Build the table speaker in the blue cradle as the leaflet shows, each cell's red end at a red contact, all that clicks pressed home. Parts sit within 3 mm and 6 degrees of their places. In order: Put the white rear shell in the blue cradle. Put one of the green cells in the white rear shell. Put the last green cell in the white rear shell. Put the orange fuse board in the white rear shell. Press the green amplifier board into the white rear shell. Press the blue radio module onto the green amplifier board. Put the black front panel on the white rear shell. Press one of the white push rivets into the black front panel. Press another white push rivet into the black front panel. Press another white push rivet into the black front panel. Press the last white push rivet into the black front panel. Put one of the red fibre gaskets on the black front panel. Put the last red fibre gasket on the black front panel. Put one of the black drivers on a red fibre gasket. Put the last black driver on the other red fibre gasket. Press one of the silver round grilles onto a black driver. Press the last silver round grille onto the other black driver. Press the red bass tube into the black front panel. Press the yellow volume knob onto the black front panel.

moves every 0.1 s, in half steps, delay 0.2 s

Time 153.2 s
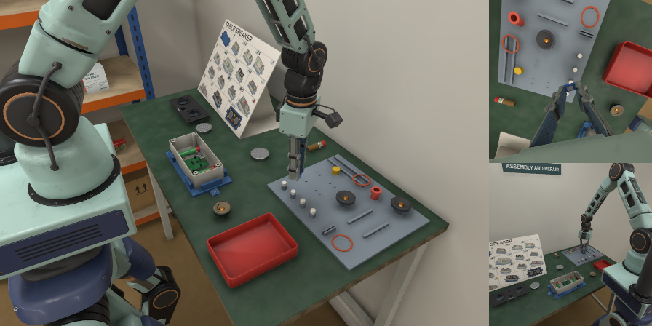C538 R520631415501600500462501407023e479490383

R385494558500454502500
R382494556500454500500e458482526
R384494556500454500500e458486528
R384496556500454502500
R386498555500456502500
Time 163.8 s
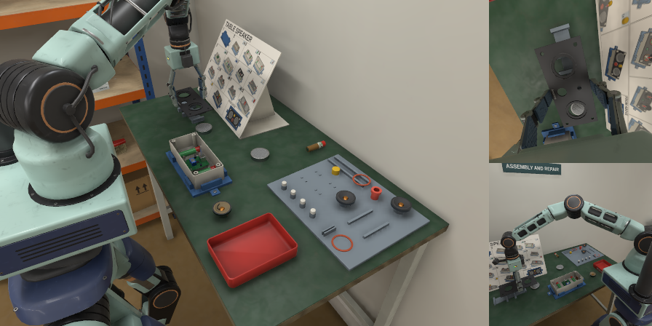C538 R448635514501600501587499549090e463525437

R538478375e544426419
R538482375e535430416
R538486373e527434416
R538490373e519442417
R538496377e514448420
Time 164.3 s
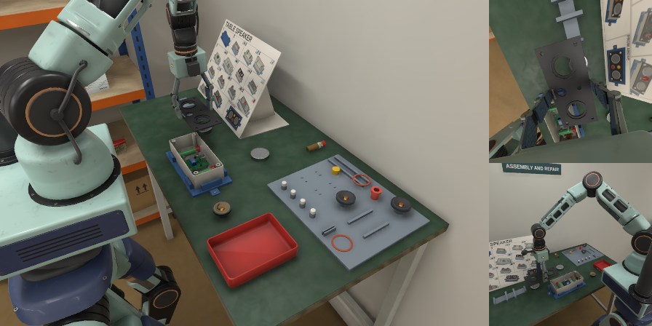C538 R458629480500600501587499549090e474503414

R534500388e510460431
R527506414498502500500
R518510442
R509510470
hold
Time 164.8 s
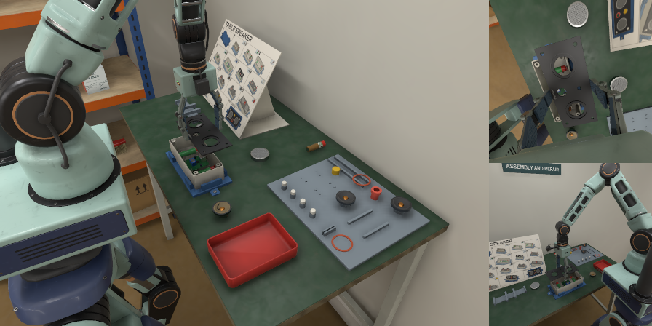C538 R466630454500600501588500548090e476493398

R502500500
hold
hold
R480508489
R463516478
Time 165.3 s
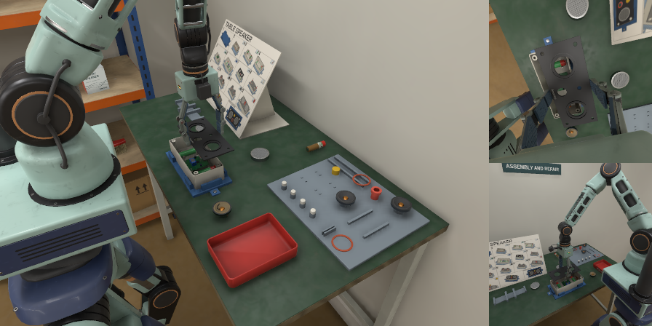C538 R466631452500600500588500548090e476493397

R463522478
R473524487
R486526492
R493526497
R500524500
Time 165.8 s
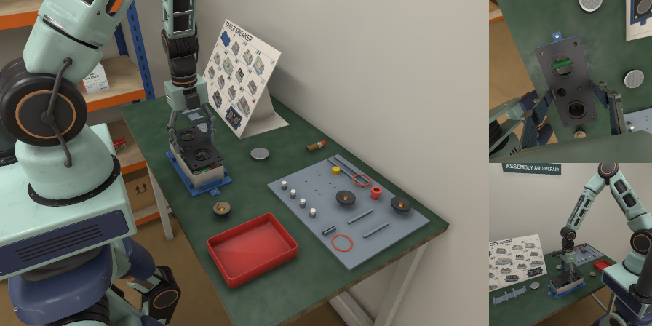C538 R459637448500600500588500548090e472493403

R500520500
R500510500
hold
R500506500
hold
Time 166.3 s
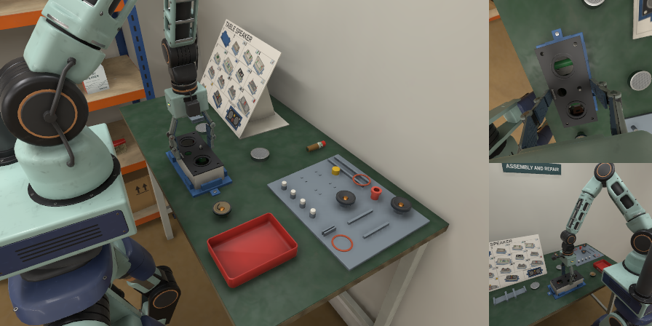C538 R459640448500600500588500548090e473495405

R500506500500500500512
hold
hold
hold
hold
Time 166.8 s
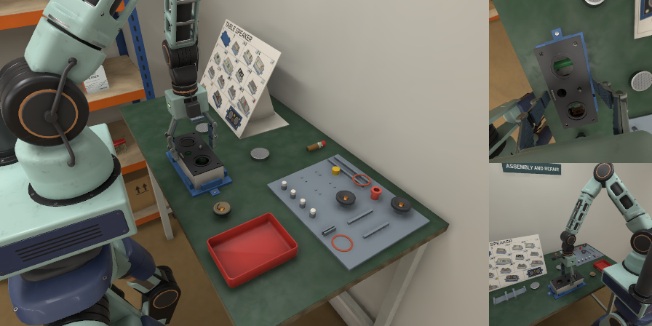C538 R459641448500600500588500548102e473496406

R500490500
R500474500
R500472500
hold
hold
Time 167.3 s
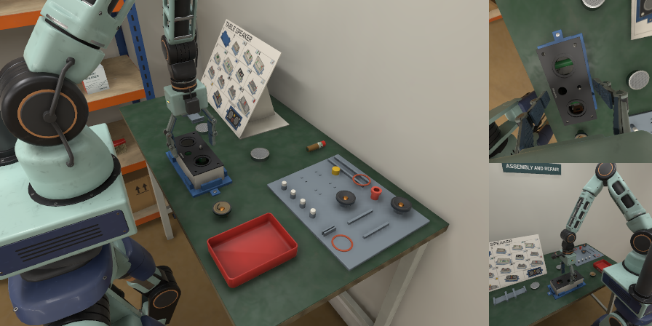C538 R459637448500600500588500548102e472493403

hold
hold
R509476496500500500460
R523452490500500500460
R555450476500500500460
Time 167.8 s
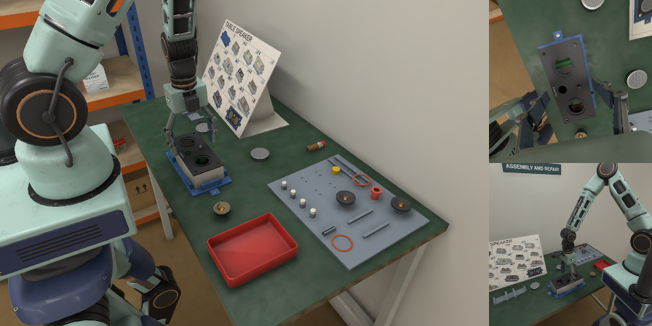C538 R459635448500600500588500548101e472492401

R585462464500500500460e526486422
R608480456500500500460
R613498451500500500460
R611512453
R613520453
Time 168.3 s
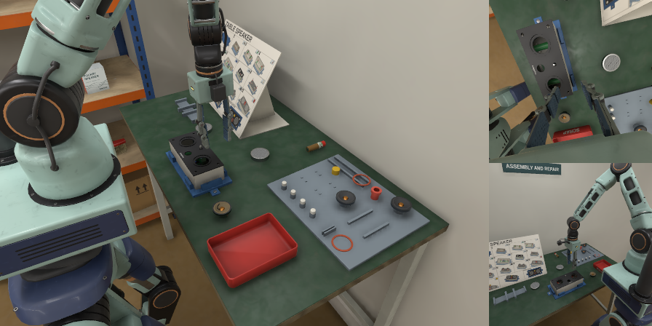C538 R482626438500600500588500548037e479489382

R613526453
R607532454
R602538457
R589540463e538544473
R560534475499500496500e528536485
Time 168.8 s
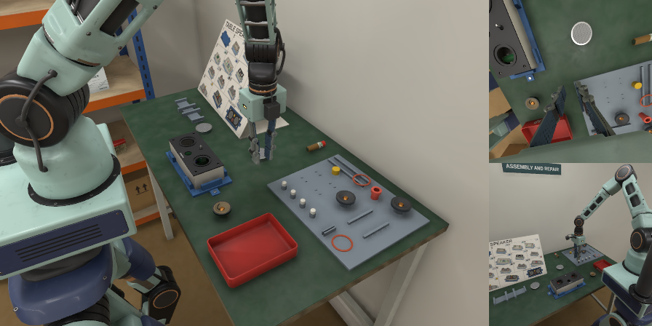C538 R512634425499600500588501548026e491499370

R534528486
R513516496
hold
hold
hold
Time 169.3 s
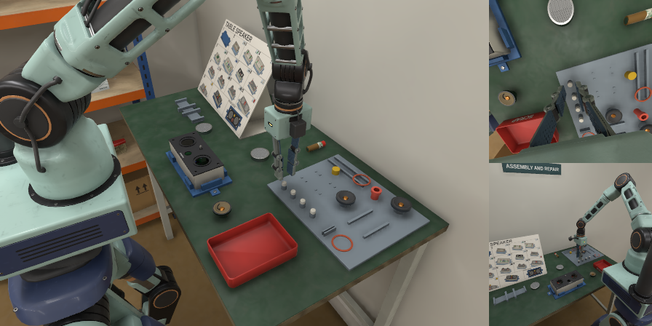C538 R521640421500600500588500548026e496505368

hold
hold
R500516498
R499534496500500502500
R498538498
R498528500
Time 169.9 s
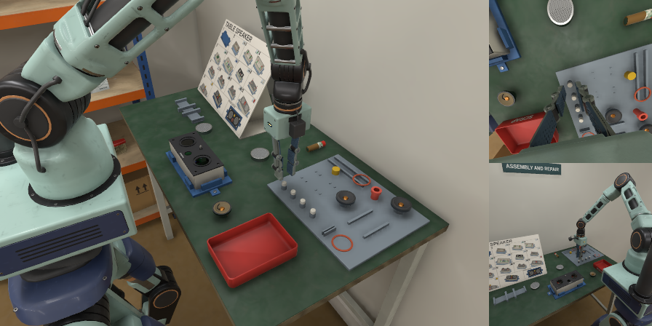C538 R521643421501600500588500548026e497507369

R500514500
hold
R500500500
hold
hold
